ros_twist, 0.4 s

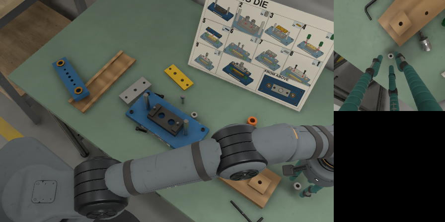R 522 -479 70, 0 0 -100, 0 100 0, 43. Camera 111 -365 970, 36 32 -88, 61 -79 -4

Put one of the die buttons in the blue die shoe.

twist: {linear: {x: 0.005, y: 0.002, z: -0.017}, angular: {x: 0.00, y: 0.00, z: 0.00}}
gripper: {position: 0.043}
